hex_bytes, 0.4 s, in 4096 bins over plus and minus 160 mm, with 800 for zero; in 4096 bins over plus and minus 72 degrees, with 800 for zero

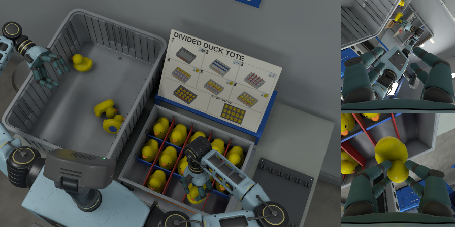R 68 1525 394, 0 93 -36, 73 -24 -64, 24, tips 19 -20 130, 19 20 131, -19 21 131, -19 -21 131. L -407 1344 748, 72 26 -64, 61 -68 41, 54, tips 18 35 131, 19 -35 131, -19 -35 131, -19 34 131. Base. Camera 1699, -1 91 41, 100 1 0

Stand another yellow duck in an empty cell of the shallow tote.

89D769A31800800800EB2800800800800800800800800800800800800800800800800800800848800800800800800800800800800800800800800800800
